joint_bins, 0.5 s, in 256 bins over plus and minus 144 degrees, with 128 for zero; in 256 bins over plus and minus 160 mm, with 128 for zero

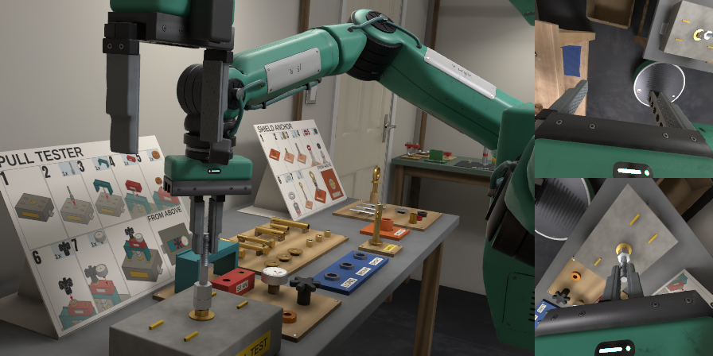R joints 119 -16 -110 73 -53 74 117, 499 227 167, 0 0 -100, 63 78 0, 11. L joints 16 120 7 112 126 -100 23, 377 474 349, 0 0 -100, 0 -100 0, 110. Torso joints 573. Camera 83 871 403, 45 -88 -18, -88 -46 6

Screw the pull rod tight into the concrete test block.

133 126 122 128 136 124 167 0 128 128 128 128 128 128 128 255 128
